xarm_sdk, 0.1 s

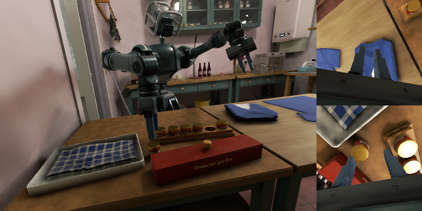R 528 -510 900, 4 0 -100, -67 75 -3, 57. L 631 -48 1066, 43 -19 -88, -88 -30 -36, 18. Base. Camera 888 -768 1105, -76 60 -26, 64 77 -8
right.set_servo_cartesian([527.6, -510.3, 900.1, -178.3, 1.9, -138.2])
right.set_gripper_position(442)
left.set_servo_cartesian([631.4, -48.2, 1065.8, -157.6, -17.2, -78.4])
left.set_gripper_position(142)
base.move(0.0, 0.0, 0.0)

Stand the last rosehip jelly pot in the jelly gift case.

right.set_servo_cartesian([536.6, -523.3, 899.9, -179.4, 9.9, -140.8])
left.set_servo_cartesian([631.3, -48.3, 1065.9, -157.6, -17.1, -78.4])
base.move(0.0, -0.2, 0.0)
